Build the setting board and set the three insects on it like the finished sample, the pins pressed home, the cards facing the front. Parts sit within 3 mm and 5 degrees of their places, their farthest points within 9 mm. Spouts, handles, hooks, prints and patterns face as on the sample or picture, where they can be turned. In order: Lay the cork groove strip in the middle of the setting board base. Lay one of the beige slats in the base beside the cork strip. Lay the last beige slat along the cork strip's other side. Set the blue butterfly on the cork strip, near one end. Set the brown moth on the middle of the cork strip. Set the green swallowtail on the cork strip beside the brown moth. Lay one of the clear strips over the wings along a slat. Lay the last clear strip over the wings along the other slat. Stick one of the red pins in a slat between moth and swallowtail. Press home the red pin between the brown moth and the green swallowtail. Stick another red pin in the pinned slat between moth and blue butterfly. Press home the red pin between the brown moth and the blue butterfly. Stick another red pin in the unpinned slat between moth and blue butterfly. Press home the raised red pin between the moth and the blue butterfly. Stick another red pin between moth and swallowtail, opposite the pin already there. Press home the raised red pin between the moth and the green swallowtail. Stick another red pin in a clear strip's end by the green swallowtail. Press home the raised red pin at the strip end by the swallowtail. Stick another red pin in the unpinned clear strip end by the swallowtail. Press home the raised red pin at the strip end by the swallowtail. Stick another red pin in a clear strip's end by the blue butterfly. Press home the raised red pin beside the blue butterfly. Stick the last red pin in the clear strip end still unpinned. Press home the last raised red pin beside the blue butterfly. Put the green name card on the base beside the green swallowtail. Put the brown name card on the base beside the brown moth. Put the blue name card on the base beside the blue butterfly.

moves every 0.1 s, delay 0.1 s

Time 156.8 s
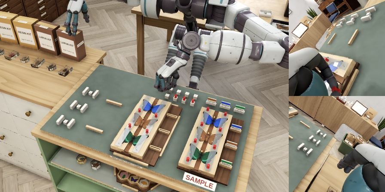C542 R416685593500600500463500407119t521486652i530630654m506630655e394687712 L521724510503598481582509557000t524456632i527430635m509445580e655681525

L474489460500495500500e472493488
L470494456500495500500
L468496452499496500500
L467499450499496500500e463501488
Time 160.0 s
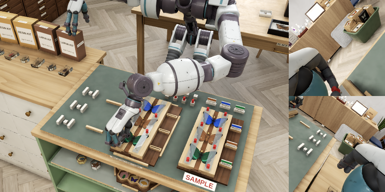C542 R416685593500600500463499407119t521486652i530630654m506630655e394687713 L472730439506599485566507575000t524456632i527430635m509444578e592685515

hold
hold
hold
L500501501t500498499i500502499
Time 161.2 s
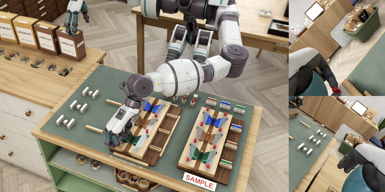C542 R416685592500600500463500407119t521486652i530630654m506630655e394687713 L472728439505599487566506575005t524461632i527425635m509444578e591683515

L508487505511500497500i500498500m500501506
L509495507512500497500t500500501m500501507
L510502507510500498500m500499509
L507506504506500499500i500499501m500500508
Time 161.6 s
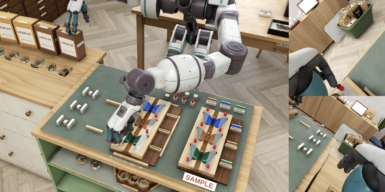C542 R416685593500600500463499407119t521486652i530630654m506630655e394687713 L476726442509600501566493575006t524461633i527423635m509445585e590681515

L503508501m500500507
L500509500
L499511500i499498501
L500512499
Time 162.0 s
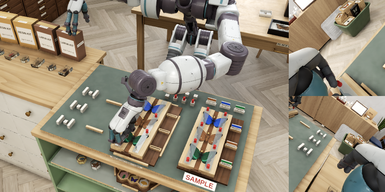C542 R416685593500600499463499407119t521486652i530630654m506630655e394687713 L477727443509600503566492575006t524461633i527424634m509445592e590682515

L500513499i499497502
Li499497502
L500509500i499497503
hold
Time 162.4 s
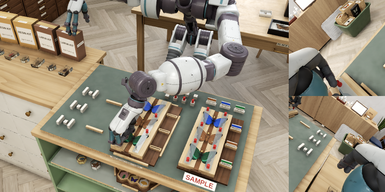C542 R417685593500600499463499407119t521486652i530630654m506630655e394687713 L477728443508600502566493575006t524461633i527423634m509445592e590683515

Li499497504
hold
Li499496504
hold
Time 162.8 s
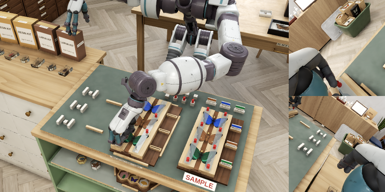C542 R416685593500600499463499407119t521486652i530630654m506630655e394687713 L476728443508600502566493575006t524461633i526423635m509445592e590683515

L501509499
L501502499i499495504
L502495500
L505491505500501499500
L510489512498503500500e520492498
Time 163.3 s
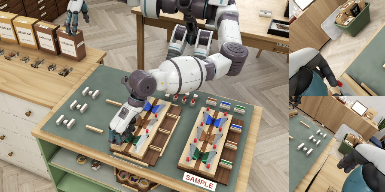C542 R416685592500600500463500407119t521486652i530630654m506630655e394687713 L477726443509600503566492574008t524461633i526419638m509445592e591682515

L518490523497504500500i500502498
L526491531497504501500i501503497m500501501
L532495538498504501500i501503497
L536497542498504501500e557500503
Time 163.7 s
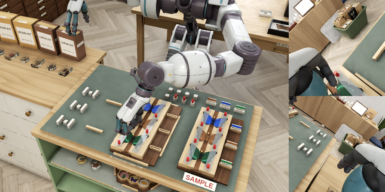C542 R416685593500600499463499407119t521486652i530630654m506630655e394687713 L487722455508600497571496571007t524461633i526421636m509446593e609681514

L537499545498505501500e555499505
L537499546498505500500e555500508
L537500546498504500500e549502509
L538500546498504500500e550500512
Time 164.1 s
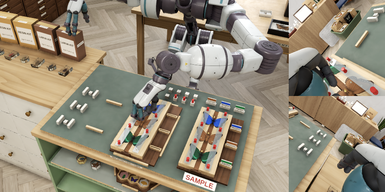C542 R416685593500600499463499407119t521486652i530630654m506630655e394687713 L502722473506599492575501566007t524461633i526422635m509446593e631681517

L538500546498504500500
L538500546498504500500
L537503546499504500500
L536504545499504501500e545501519
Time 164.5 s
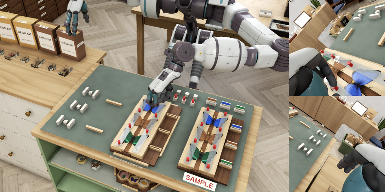C542 R416685593500600499463499407119t521486652i530630654m506630655e394687713 L518722491505599487579504562007t524461633i526422635m509446593e650683523

L534507543498505501500
L532509539498505500500
L527514533498504500500
L520516525498504500500
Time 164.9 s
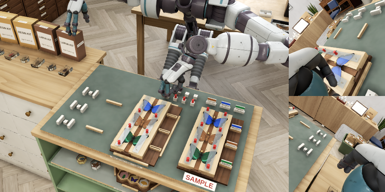C542 R416685593500600499463499407119t521486652i530630654m506630655e394687713 L531726507503598482582508556007t524461633i526422635m509446593e666684530

L513520516499503500500
L507521509499503500500e511506507
L503520504
L501515502
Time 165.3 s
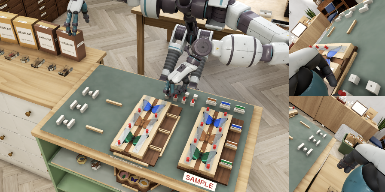C542 R416685593500600500463499407119t521486652i530630654m506630655e394687713 L534734511502598480584509553007t524461633i526422635m509446593e671688534

L500509500
hold
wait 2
Lt500498500i500503500
Lt500497500i500505500
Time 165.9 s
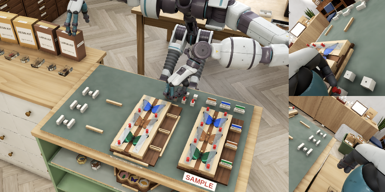C542 R416685593500600500463499407119t521486652i530630654m506630655e394687713 L534736511502598480584509553006t524461633i526422635m509446593e672689534

Lt500496500
Li501505500
Lt500497500i501505500
Lt500497500i501505500
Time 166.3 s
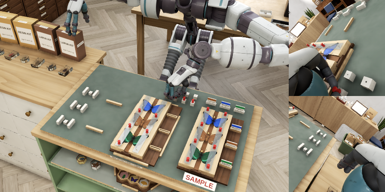C542 R416685593500600500463499407119t521486652i530630654m506630655e394687713 L534736511502598480584509553000t524457634i527428636m509446593e672689534

Lt500500499i500501499
Lt501498498i500502498m500500498
Lt501496497i500503497m500501496
hold
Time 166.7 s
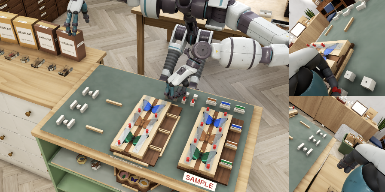C542 R416685593500600500463499407119t521486652i530630654m506630655e394687713 L534736511502598480584509553000t524457633i527429635m509446591e671689534

Lt501495498i501505498m500500496
Lm500500496
L500495500m500500496
L500487500m500500496
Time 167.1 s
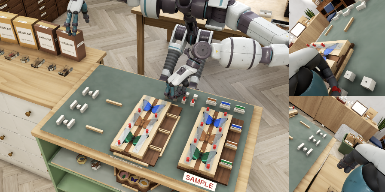C542 R416685593500600500463500407119t521486652i530630654m506630655e394687713 L534735511502598480584509553000t524456632i527430634m509447586e671688534

L499480498500499500500m500500496
L497478495500498500500m500500496
L493479488500497500500
L490482481500497500500t500495499m500499497e485491491
